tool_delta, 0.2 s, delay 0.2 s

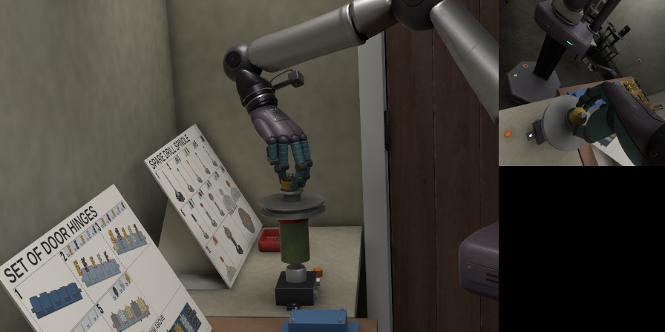R 54 329 1384, 0 100 0, 53 -1 -85, 29, tips 15 24 125, 23 69 125, 6 68 125, -10 40 65, -22 39 59. Base. Camera 559, -1 21 98, 100 7 0

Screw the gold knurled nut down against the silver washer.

R500501500501500566482t502517495i500494499m500494497r500500495l501501496 B500500500
